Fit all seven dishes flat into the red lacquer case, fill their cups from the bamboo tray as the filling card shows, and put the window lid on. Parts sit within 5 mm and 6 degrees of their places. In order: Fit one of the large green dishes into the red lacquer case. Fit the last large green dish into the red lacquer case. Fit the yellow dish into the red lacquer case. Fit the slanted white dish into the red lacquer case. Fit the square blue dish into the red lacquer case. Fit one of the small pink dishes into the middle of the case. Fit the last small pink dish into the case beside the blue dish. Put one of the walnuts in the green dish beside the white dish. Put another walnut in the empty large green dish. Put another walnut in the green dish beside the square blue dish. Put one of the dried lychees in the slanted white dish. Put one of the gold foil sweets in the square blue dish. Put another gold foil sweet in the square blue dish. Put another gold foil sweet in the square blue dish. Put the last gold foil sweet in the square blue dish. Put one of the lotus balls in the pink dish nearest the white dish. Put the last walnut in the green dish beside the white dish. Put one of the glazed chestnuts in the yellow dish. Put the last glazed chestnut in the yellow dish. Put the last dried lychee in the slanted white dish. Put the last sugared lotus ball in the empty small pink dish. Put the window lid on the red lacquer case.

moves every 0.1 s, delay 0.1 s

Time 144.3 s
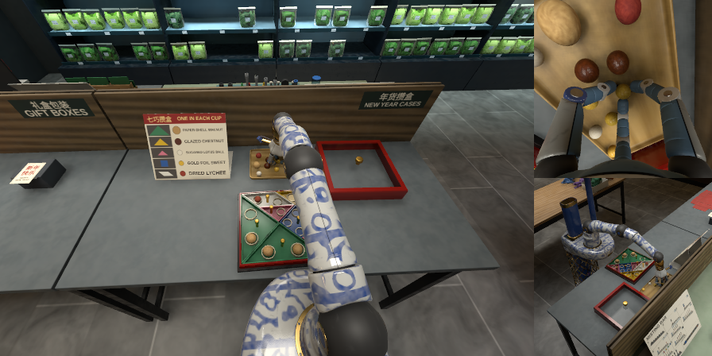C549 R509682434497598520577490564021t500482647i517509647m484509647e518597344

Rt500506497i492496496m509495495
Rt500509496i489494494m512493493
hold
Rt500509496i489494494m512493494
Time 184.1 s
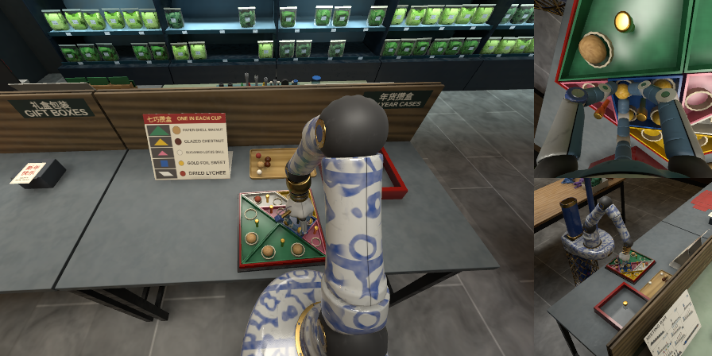C549 R526677343511597476484525595019t500481646i514509645m485510646e526549314

hold
Rt500498500i502501500
Ri503501500
R500496500
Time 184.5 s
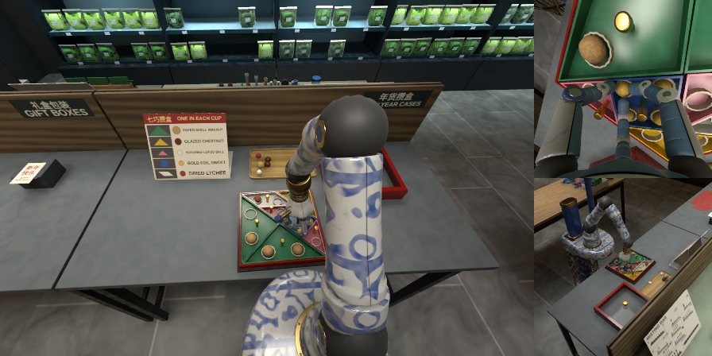C549 R526677343511597477484525595022t500479646i515509645m484511646e526549314

R500488500i502502501
R499477503501499500500i502501501m499500500
R496467508502496500500m498500500
R488469520505490499500
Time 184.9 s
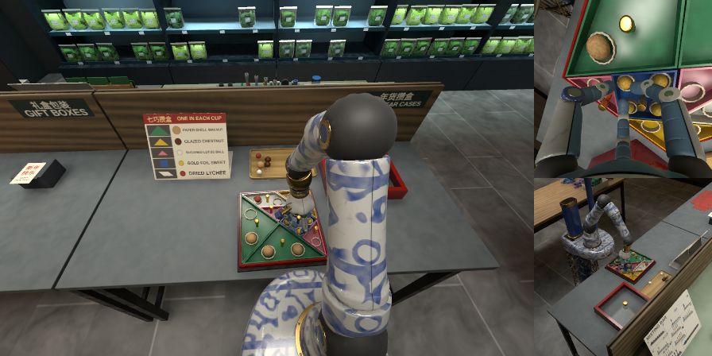C549 R525669345511597478481523595025t500479646i517511646m483511646e527545308

R479482536509482499500
R472493549512475499500
R471498553513473500500i501500500
R470499553514473501500i501500500
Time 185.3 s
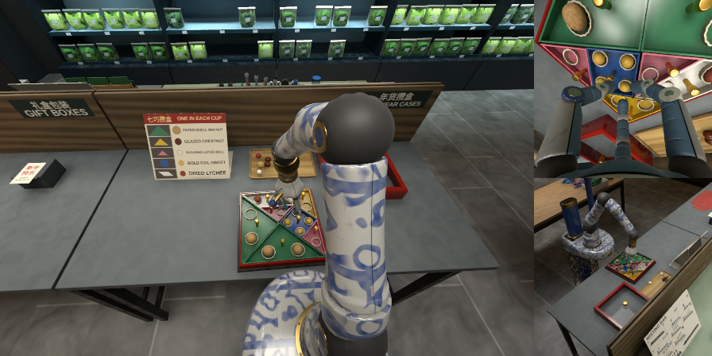C549 R515664363516599497453510588026t500479646i518511646m482511646e523546309

R470500553514473503500i501500500
R471501553513475504500
R472502554511478504500
R471503554509482504500i500500501
